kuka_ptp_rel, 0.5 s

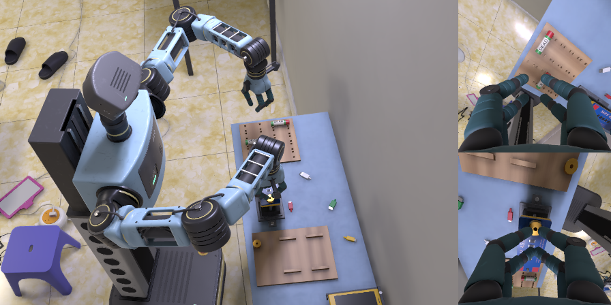R joints 113 14 -112 93 -64 71 50, 438 12 111, -4 7 -100, -94 -35 1, 7, tips 18 -10 130, 19 13 130, -19 5 128, -19 -6 128. L joints 109 81 -98 122 -81 97 -4, 385 324 151, 0 -1 -100, 70 -71 1, 17, tips 19 17 131, 19 -17 131, -19 -17 130, -19 17 131. Torso joints 619. Base. Camera 531 -814 1411, -14 59 -80, 99 11 -9

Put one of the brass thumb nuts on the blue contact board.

R: PTP_REL {A1 8.02, A2 -3.53, A3 -9.16, A4 1.20, A5 4.10, A6 -7.07, A7 59.73}
R: GRIP(0.5)
L: PTP_REL {A1 -0.08, A2 0.06, A3 -0.07, A4 0.09, A5 -0.11, A6 -0.13, A7 0.02}
L: GRIP(17.3)
SET_torso({t1 1.0})
